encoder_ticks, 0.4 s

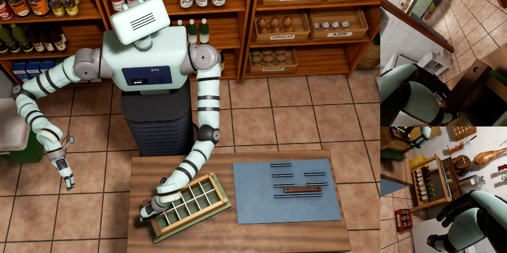R joints 17 72 -8 125 69 -65 25, 475 -321 202, 39 -16 -91, 79 56 24, 24, tips 13 21 105, 18 57 105, 3 57 105. L joints 62 12 -30 59 78 -83 -12, 595 -12 106, 11 5 -99, -35 94 1, 18, tips 13 -22 105, 18 -53 106, 4 -53 105. Torso joints 320. Base. Camera 910 188 1487, -45 -2 -89, 4 100 -4
2238,2868,1953,3468,2839,1313,2331,24,13,21,105,18,57,105,3,57,105,2755,2180,1711,2722,2934,1109,1911,18,13,-22,105,18,-53,106,4,-53,105,320,0,0,2048

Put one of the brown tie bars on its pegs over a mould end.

2238,2868,1953,3468,2839,1313,2331,24,12,20,105,18,57,105,4,57,105,2737,2182,1715,2732,2928,1133,1893,3,14,-29,104,17,-48,105,4,-51,104,320,0,0,2048
